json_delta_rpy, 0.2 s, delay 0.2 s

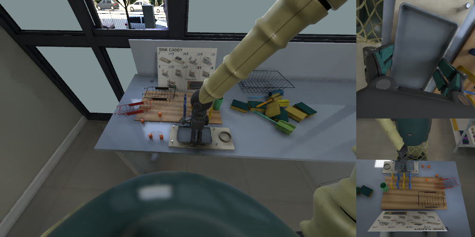R 485 -16 38, -2 1 -100, 99 11 -2, 100. Camera 126 13 575, 64 11 -76, 16 -99 0

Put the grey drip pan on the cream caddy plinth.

{"arm": {"position": {"x": 0.0, "y": -0.2, "z": -2.8}, "grip": 0.78}}
